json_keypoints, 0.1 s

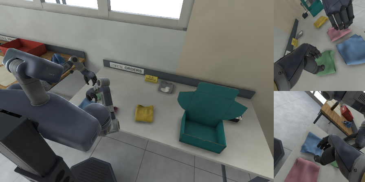R 402 52 132, 0 0 -100, 9 100 0, 34, tips 15 23 124, 21 71 125, 4 72 125, -13 72 122, -28 74 110. L 571 171 140, -1 0 -100, -9 100 0, 34, tips 15 -22 125, 21 -71 126, 4 -71 125, -12 -72 121, -27 -74 109. Base. Camera -239 -474 923, 72 20 -66, 29 -95 4
{"right": {"points": [402.1, 51.9, 252.4, 400.0, 25.3, 132.4, 404.8, 78.6, 132.4], "thumb": [15.4, 22.8, 124.3], "index": [21.2, 71.2, 125.4], "middle": [3.7, 71.5, 125.4], "ring": [-12.6, 71.6, 121.8], "little": [-27.5, 73.8, 109.6]}, "left": {"points": [571.6, 170.9, 259.8, 568.5, 197.3, 139.8, 573.3, 143.8, 139.9], "thumb": [14.7, -22.2, 124.7], "index": [20.9, -70.8, 125.6], "middle": [3.6, -71.0, 125.0], "ring": [-12.3, -71.8, 121.4], "little": [-27.3, -73.9, 109.1]}, "base": [0.0, 0.0, 0.000]}

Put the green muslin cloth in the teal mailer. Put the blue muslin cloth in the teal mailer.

{"right": {"points": [402.4, 51.1, 252.3, 400.2, 24.6, 132.2, 405.0, 78.2, 132.4], "thumb": [15.5, 22.7, 124.3], "index": [21.2, 71.7, 125.0], "middle": [3.7, 71.7, 124.8], "little": [-28.0, 73.9, 109.6]}, "left": {"points": [572.0, 170.0, 259.8, 568.8, 196.4, 139.7, 573.6, 143.1, 139.8], "thumb": [14.5, -22.0, 124.8], "index": [20.9, -70.9, 125.6], "middle": [3.7, -71.1, 125.0], "ring": [-12.5, -72.3, 121.3], "little": [-27.8, -74.3, 109.1]}, "base": [8.8, 38.8, -0.016]}
